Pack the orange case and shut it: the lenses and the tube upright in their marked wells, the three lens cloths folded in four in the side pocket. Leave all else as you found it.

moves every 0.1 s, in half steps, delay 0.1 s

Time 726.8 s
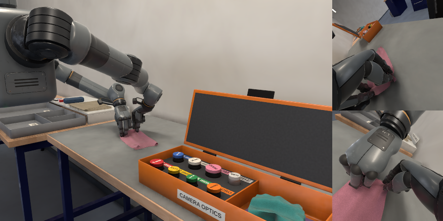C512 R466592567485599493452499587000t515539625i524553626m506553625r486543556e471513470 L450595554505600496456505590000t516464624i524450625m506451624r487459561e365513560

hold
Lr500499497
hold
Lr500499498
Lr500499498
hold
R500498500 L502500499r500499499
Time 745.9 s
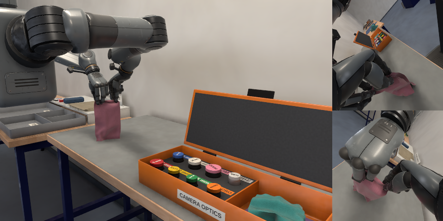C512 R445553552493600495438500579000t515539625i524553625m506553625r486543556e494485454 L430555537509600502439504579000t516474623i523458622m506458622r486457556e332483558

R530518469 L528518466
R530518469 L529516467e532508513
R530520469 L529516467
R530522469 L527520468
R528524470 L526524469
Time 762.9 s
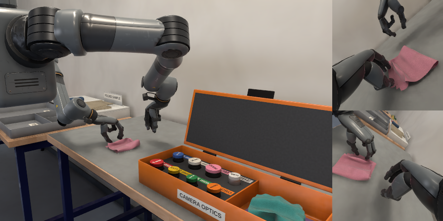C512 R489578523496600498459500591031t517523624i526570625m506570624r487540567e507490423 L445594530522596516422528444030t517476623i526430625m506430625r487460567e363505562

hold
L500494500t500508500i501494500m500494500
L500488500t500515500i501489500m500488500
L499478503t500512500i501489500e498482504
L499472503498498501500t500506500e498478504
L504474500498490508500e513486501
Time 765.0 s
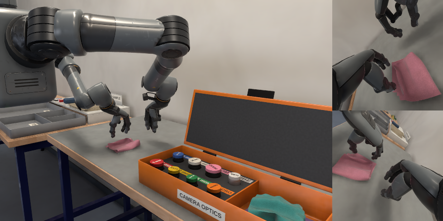C512 R489578523496600498459500591031t517523624i526570625m506570624r487540567e507490423 L451585528487598514444504417054t517489623i527418625m506418625r487460567e383504559

L498508501
L497512502
L497516502
L497522502
L497526502
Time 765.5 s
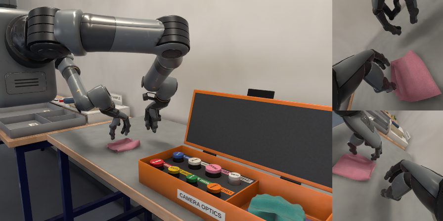C512 R489578523496600498459500591031t517523624i526570625m506570624r487540567e507490423 L451588528487598514444504417054t517489623i527418625m506418625r487460567e382505559

L498524501e505506497
L500518500
L500512500
L500510500
hold
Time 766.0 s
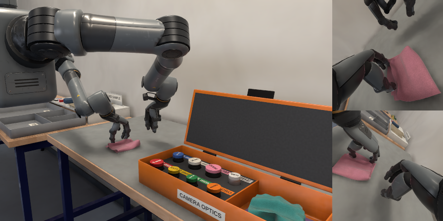C512 R489578523496600498459500591031t517523624i526570625m506570624r487540567e507490423 L450594528487598514444504417054t517489623i527418625m506418625r487460567e383508558

hold
hold
L500502500
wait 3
L498500501
L497500502
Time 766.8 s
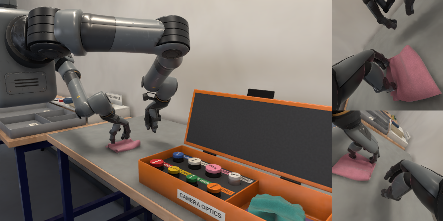C512 R489578523496600498459500591031t517523624i526570625m506570624r487540567e507490423 L450594528487598514444504417054t517489623i527418625m506418625r487460567e383508558

L493502504
L493502507
L490500511
L489500512
L489502512
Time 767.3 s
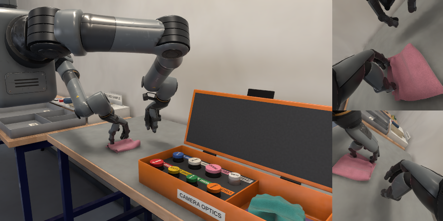C512 R489578522496600498459500591031t517523624i526570625m506570624r487540567e507490423 L449594530487598514444504417054t517489623i527418625m506418625r487460567e381507559

L490502511
L490500511
L493500507
L494500506
L496500505
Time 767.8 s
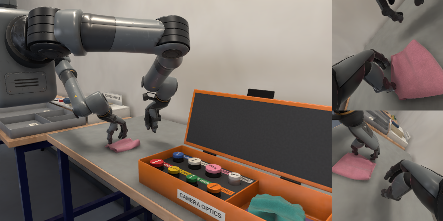C512 R489578523496600498459500591031t517523624i526570625m506570624r487540567e507490423 L446595533487598514444504417054t517489623i527418625m506418625r487460567e378507560

hold
hold
hold
L500494500
L498488501
L498480501
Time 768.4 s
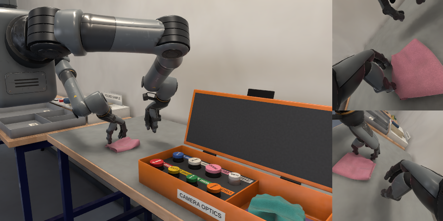C512 R489578523496600498459500591031t517523624i526570625m506570624r487540567e507490423 L446594533487598514444504417054t517489623i527418625m506418625r487460567e377506560

L498474501500502500500e496482505
L498474504499510498500e485472510
L497476509497520495500e470466512
L496480512496526493500
L494484513496528493500
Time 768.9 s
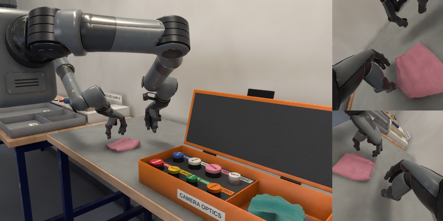C512 R489578522496600499459500591031t517523624i526570625m506570624r487540567e507490423 L446588535490599513436504423054t517489623i527418625m506418625r487460567e371499562

L496486512496530493500
L497486509495530492500
L497486509496526493500
L497488509497520495500
L497492507498516497500
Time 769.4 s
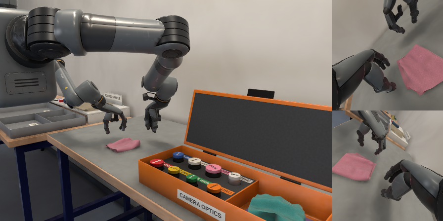C512 R489578523496600498459500591031t517523624i526570625m506570624r487540567e507490423 L445584538500599511419506442054t517489623i527418625m506418625r487460567e359493564

L498494504498512497500
hold
hold
hold
R496500498502498499500t500495500i501505500m500505500 L502500506500504500500
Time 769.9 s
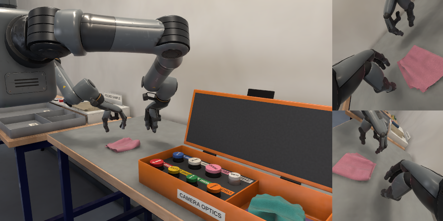C512 R489578523496600498459500591031t517523624i526570625m506570624r487540567e507490423 L445583538502600509415507447054t517489623i527418625m506418625r487460567e356492564

R490502495 L503502512500510500500
R483504492502496499500t500496500 L503502519498516501500e491482501
R477504491502494499500m500501500 L503502524498520501500
R472506487503492501500 L507500529497524499500
R469506484503490501500 L507502533497530499500
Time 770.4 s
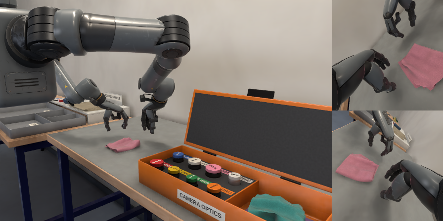C512 R484579520497600500455498589040t516519624i526575625m506575624r487540567e507490421 L446584544503600508408506461054t517489623i527418625m506418625r487460567e353488564

R469506484503490501500 L507502536498532501500
R467508486503490501500 L508502538497532502500
R467510486503492501500 L508502538497532502500
R467512486503492501500 L508502538497532499500
R468512487502492499500 L507502536497532499500
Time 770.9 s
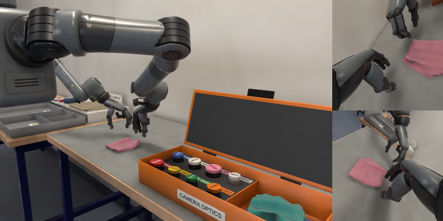C512 R475581517497600503448496585040t516518624i526575625m506575624r487540567e507492419 L448584553504600504401504490054t517489623i527418625m506418625r487460567e351484563

R467512490500492500500 L507504536497532502500
R466512491501492502500 L508502535497532502500
R469514492503492501500 L508502535496530500500
R471514492502494499500 L508502531498526501500
R474510493502494499500 L506502525498524501500
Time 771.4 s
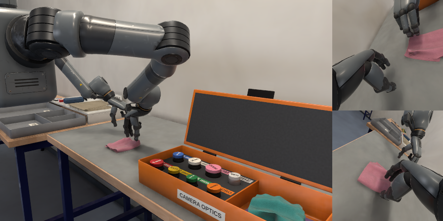C512 R467585514497600504442495581040t516518624i526575625m506575624r487540567e507495420 L450585563504600500402504518054t517489623i527418625m506418625r487460567e358480563

R482506495 L505500518498518501500
R488504496500498500500 L501500513498512501500
R493502497500498500500
R497502499
Re500492504 L500500500
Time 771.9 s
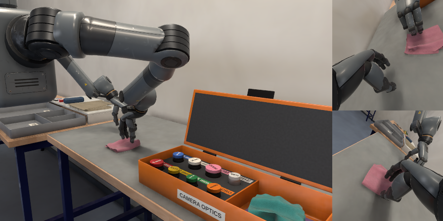C512 R464586514497600504440495580040t516518624i526575625m506575624r487540567e507496420 L450585566503600499404503528054t517489623i527418625m506418625r487460567e362479563

hold
hold
R500502500501500502500
R500506500
R502510499501500502500
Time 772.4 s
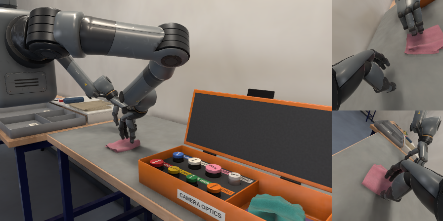C512 R464587514496600505440494580040t516518624i526575625m506575624r487540567e507496421 L450585566503600499404503528054t517489623i527418625m506418625r487460567e362479563

R500514500
R500520500503500501500
R500522500
R500520500
R500516500
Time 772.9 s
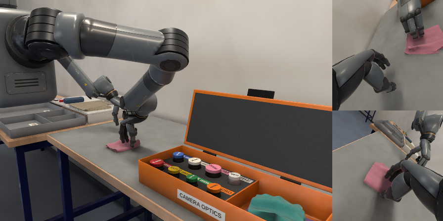C512 R464592514496600506440493580040t516518624i526575625m506575624r487540567e506499421 L450585566503600499404503528054t517489623i527418625m506418625r487460567e362479563

R500512500
R500508500
R500504500
hold
hold
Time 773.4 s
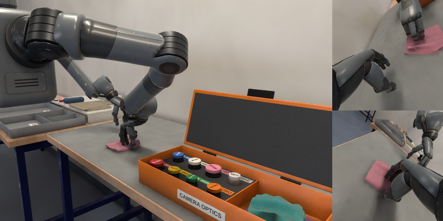C512 R464594514496600506440493580040t516518624i526575625m506575624r487540567e506500421 L450585566503600499404503528054t517489623i527418625m506418625r487460567e362479563

R498500501t500503500i500496500m500497500
R496500505t500506500i499494500m500495500
R496500505i499494500
R496500505t500505500i499494500m500495500
R496500505t500504500i499494500m500495500
R496498505t500504500i499493500m500495500
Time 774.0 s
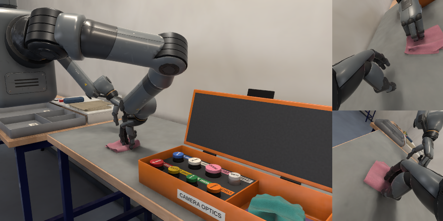C512 R463594515496600506440493580026t517525624i525566625m506568624r487540567e506501422 L450585566503600499404503528054t517489623i527418625m506418625r487460567e362479563

R496498505t500504500i499493500m500495500
R496500505t500504500i499493499m500495500
R496500505t500505500i499493499m500495500
R494500506t500505500i499494500m500495500
R494500506t500506500i500495500m500495500
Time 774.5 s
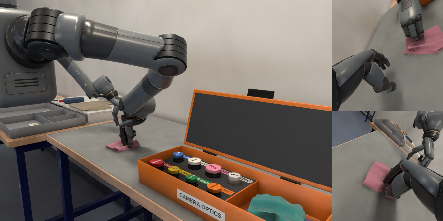C512 R462594516496600506440493580011t517531624i524556625m506561625r487540567e506502424 L450585566503600499404503528054t517489623i527418625m506418625r487460567e362479563

R496500505t500506500i500495500m500495500
R496500505t500506500i499494499m500495500
R496500505t500507499i499494499m500495500
Rt501508499m500495500
Rt501504499m500494500
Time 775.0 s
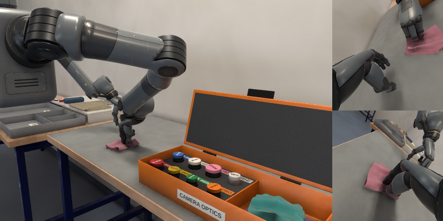C512 R461593518496600506440493580002t516534625i524551625m506554625r487540567e505502425 L450585566503600499404503528054t517489623i527418625m506418625r487460567e362479563

Rm500494499
R500502500t501508498m500497498
Rt502513496i500495498m500497497r500500498
Rt502518495i499493498m500495497r500500497
Rt503523492i499490496m500492495
R500500500t503523492r500500497
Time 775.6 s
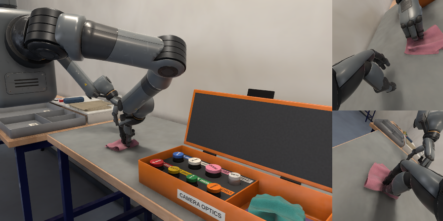C512 R461593518496600506440493580000t516534625i524550625m506552625r487540565e505502425 L450585566503600499404503528054t517489623i527418625m506418625r487460567e362479563

Rm500491495r500500497
Rm500492496r500500497
Rr500500497
Rr500500497
hold
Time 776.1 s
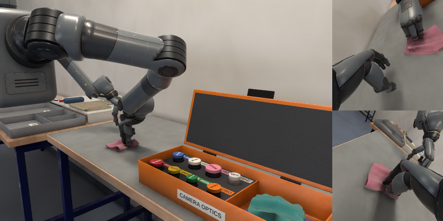C512 R461593518496600506440493580000t516534625i524549624m506551624r487540560e505502424 L450585566503600499404503528054t517489623i527418625m506418625r487460567e362479563

Rr500501498
R500500500r500501498
R500496500
R499492503r500501499
R499488503
R498484501r500502499
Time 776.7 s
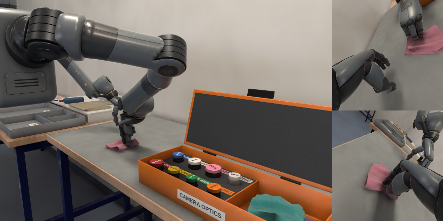C512 R461592518496600506440493580000t516534625i524549624m506551624r487541557e505502424 L450585566503600499404503528054t517489623i527418625m506418625r487460567e362479563

R498480501
R498478501
R498476501
R498476501
R498476501
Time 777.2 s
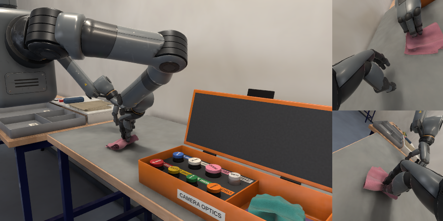C512 R461586518496600506440493580000t516535625i524549624m506551624r486543556e506498423 L450585566503600499404503528054t517489623i527418625m506418625r487460567e362479563

R498478501
R498480501
R500486500
R500490500
R500492500
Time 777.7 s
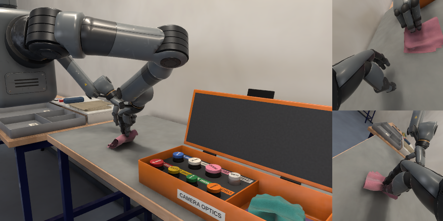C512 R460582518496600506440493580000t516535625i524549624m506551624r486543556e507496423 L450585566503600499404503528054t517489623i527418625m506418625r487460567e362479563

hold
hold
hold
hold
R500494500e500488504 L500494500e494498502
R500480500e500474504 L500480500e494484502
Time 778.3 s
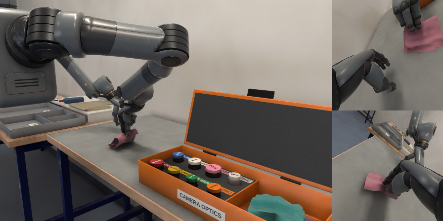C512 R460580518496600506440493580000t516535625i524549624m506551624r486543556e507494423 L450585566503600499404503528054t517489623i527418625m506418625r487460567e362479563

R500462500e499460503 L498462501e497466499
R499450498e502456499 L499450498e497452499
R499452498e501456497 L499450498e499454498
R500462500e500464500 L502460499e500462500
R500462500e500462500 L500462500e500462500
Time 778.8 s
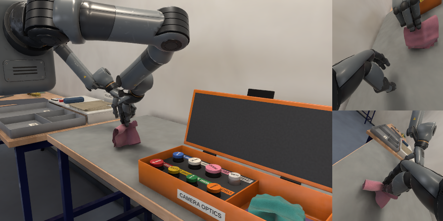C512 R460570518496600506440493580000t516535625i524549624m506551624r486543556e507485423 L450574566503600499404503528054t517489623i527418625m506418625r487460567e361470563

R500462500e500462500 L500464500e500462500
R500464500e500462500 L500464500e500462500
R499466498e499464503 L499466498e501466502
R500472500e499468503 L500472500e501472502
Le498486501
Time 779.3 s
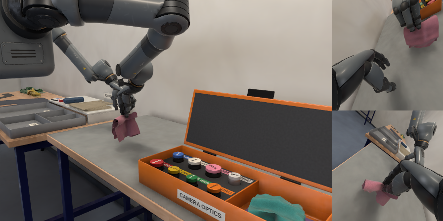C512 R460560518496600506440493580000t516535625i524549624m506551624r486543556e507473423 L450564566503600499404503528054t517489623i527418625m506418625r487460567e361459563

L500500500
hold
hold
hold
R499498498
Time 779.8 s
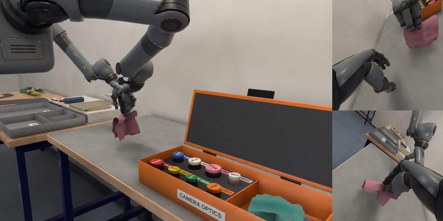C512 R461560518496600506440493580000t516535625i524549624m506551624r486543556e507473423 L450564566503600499404503528054t517489623i527418625m506418625r487460567e361459564

hold
hold
hold
hold
hold
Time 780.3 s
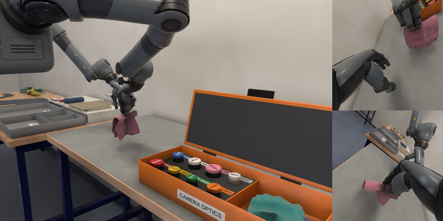C512 R460560518496600506440493580000t516535625i524549624m506551624r486543556e507473423 L450564566503600499404503528054t517489623i527418625m506418625r487460567e361459564

hold
hold
hold
hold
hold
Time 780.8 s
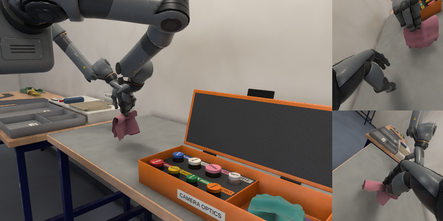C512 R460560518496600506440493580000t516535625i524549624m506551624r486543556e507473423 L450564566503600499404503528054t517489623i527418625m506418625r487460567e361459564

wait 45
Re500508496
Re499530484
Re495562470
R499500498e490576466
R498500501e485574469
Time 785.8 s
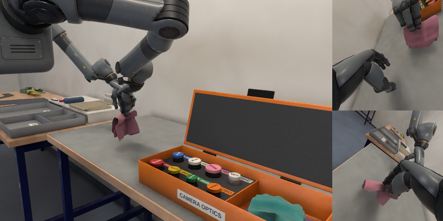C512 R460560518496600506440493580000t516535625i524549624m506551624r486543556e506480420 L450564566503600499404503528054t517489623i527418625m506418625r487460567e361459564

R498500501e480576472
Re474578474
Re469578477
Re462578482
R498500501e455578486
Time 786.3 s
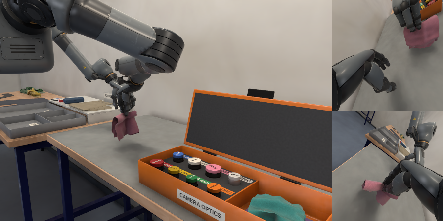C512 R460560518496600506440493580000t516535625i524549624m506551624r486543556e498505411 L450564566503600499404503528054t517489623i527418625m506418625r487460567e361459564

R498498501e449578490
Re442576495
Re435572499
Re429568505
Re424564511
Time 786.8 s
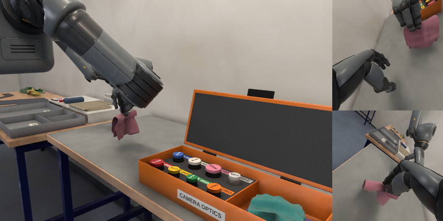C512 R460560518496600506440493580000t516535625i524549624m506551624r486543556e482525410 L450564566503600499404503528054t517489623i527418625m506418625r487460567e361459564

R499498503e418560517
R499498503e414552522
R500498500e418544524
R501492494500504500500e445526511
R502484489500510500500
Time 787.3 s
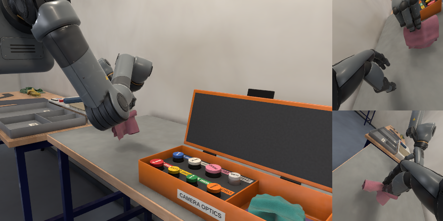C512 R460559518495600506440493580000t516535625i524549624m506551624r486543556e462537415 L450564566503600499404503528054t517489623i527418625m506418625r487460567e361459564

R506474480500514500500
R509466473499518498500
R513458465500524500500
R518456458500528500500
R524462449503526501500
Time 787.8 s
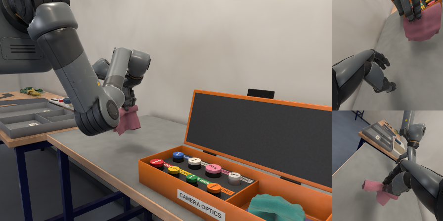C512 R463551511497600507455493589000t516535625i524549624m506551624r486543556e459538407 L450564566503600499404503528054t517489623i527418625m506418625r487460567e361459564

R531472445503524501500
R536480441503522501500e477504453
R537484443503520501500e474502455
R537486443504520502500
R536486446504520502500
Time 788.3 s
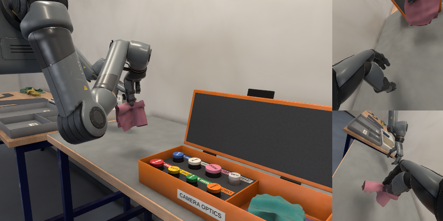C512 R472544496498599510475489596000t516535624i524549624m506551624r486543556e452539394 L450564566503600499404503528054t517489623i527418625m506418625r487460567e361459564

R538486445503520501500
R540488444503520501500
R540490444503520501500
R540492444504518500500e461500473
R539494449503516498500e432518520
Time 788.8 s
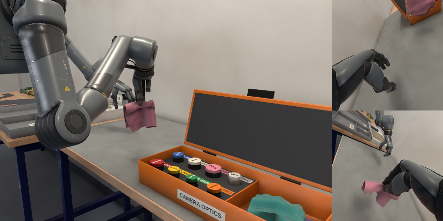C512 R481541483499599514492486599000t516535624i524549624m506551624r486543556e447538385 L450564566503600499404503528054t517489623i527418625m506418625r487460567e361459564

R537494455503516498500e398532585
R537496455503514498500e395526622
R538500452502514499500e419510618
R540502448502516499500e453500590
R543502444502516499500e479498556
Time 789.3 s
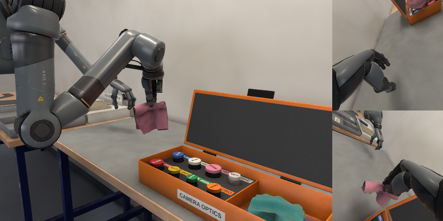C512 R493540468503598518507482598000t516535624i524549624m506551624r486543556e423543408 L450564566503600499404503528054t517489623i527418625m506418625r487460567e361459564

R543502444502516499500e500500514
R543502444504516500500e514502470
R543500444504516500500e519502440
R543500444503516498500e520498428
R544500446503516498500e516492425
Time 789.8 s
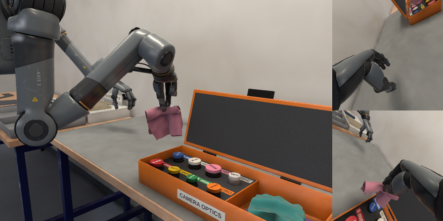C512 R503541454506598521520478596000t516535624i524549624m506551624r486543556e424543404 L450564566503600499404503528054t517489623i527418625m506418625r487460567e361459564

R543502444504516500500e514488425
R541502445504516500500e512486426
R543500444504518500500e510482427
R543500444503518498500e507478434
R543500444505516497500e505484456
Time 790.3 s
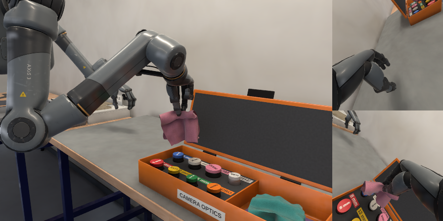C512 R516540438510597523536475590000t516535624i524549624m506551624r486543556e429538381 L450564566503600499404503528054t517489623i527418625m506418625r487460567e361459564

R542502447506516498500
R543502449504516500500
R545502448503516498500
R546502449503514498500
R548502448503514498500
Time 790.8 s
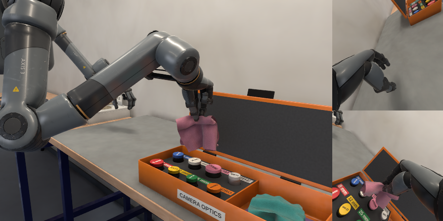C512 R528541424515595526548470583000t516535624i524549624m506551624r486543556e432537378 L450564566503600499404503528054t517489623i527418625m506418625r487460567e361459564

R549504450503514498500
R550506452504512495500
R552506455504512495500
R552506455503512498500e529498505
R553506457503512498500
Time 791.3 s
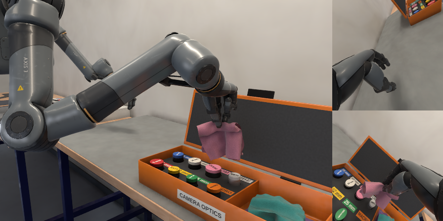C512 R541542411521594527556466575000t516535624i524549624m506551624r486543556e439536377 L450564566503600499404503528054t517489623i527418625m506418625r487460567e361459564

R551508458504510495500
R551508458504510495500
R553506457502510496500
R554506458502510496500
R553506457504512495500
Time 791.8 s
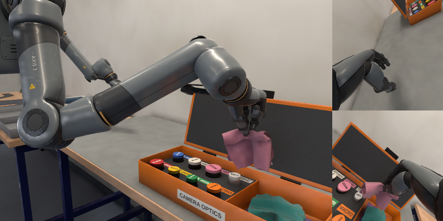C512 R556544400526592529561461569000t516535624i524549624m506551624r486543556e448534376 L450564566503600499404503528054t517489623i527418625m506418625r487460567e361459564

R552508459504512495500
R547508463502510496500
R541504467502508496500
R530504473501506497500
R523502480502506499500
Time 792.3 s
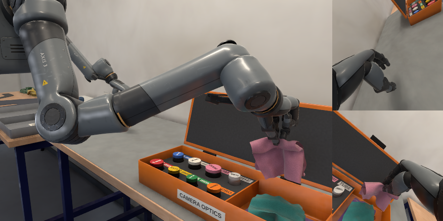C512 R569545390532590529566457562000t515535624i524549624m506551624r486543556e456532376 L450564566503600499404503528054t517489623i527418625m506418625r487460567e361459564

R514500489
hold
R500500500
hold
hold
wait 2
